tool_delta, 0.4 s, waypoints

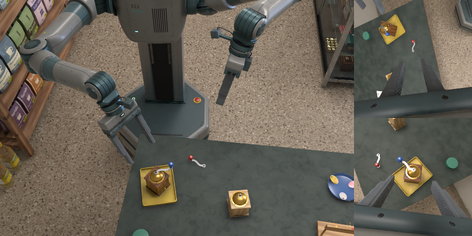R -156 1019 646, 38 87 -32, -65 0 -76, 92. L 113 903 768, -26 94 -23, 23 29 93, 40. Camera 1201, -3 80 61, 100 3 0

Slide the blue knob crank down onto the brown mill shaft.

done
